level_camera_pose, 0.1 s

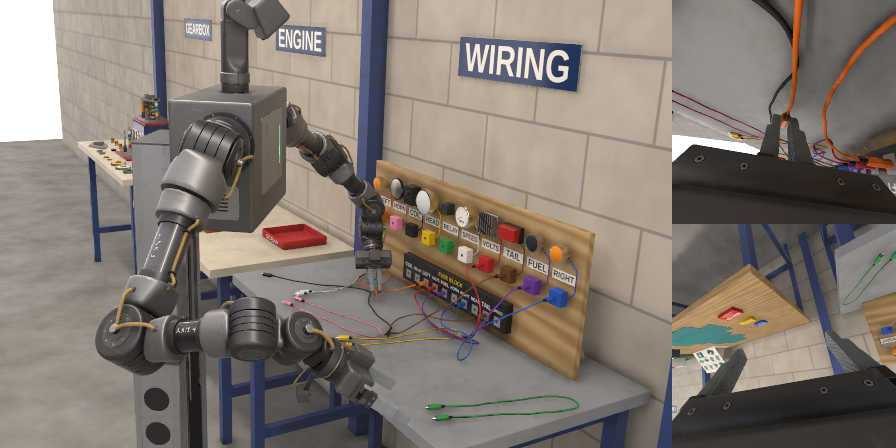R 116 632 1152, 82 57 11, -14 0 99, 110. L 144 824 2194, 7 76 -64, 99 0 11, 12. Base. Camera 865, 1 27 96, 100 -3 0
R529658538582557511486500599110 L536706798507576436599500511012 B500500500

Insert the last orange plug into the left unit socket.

L535698801514576437598500522000
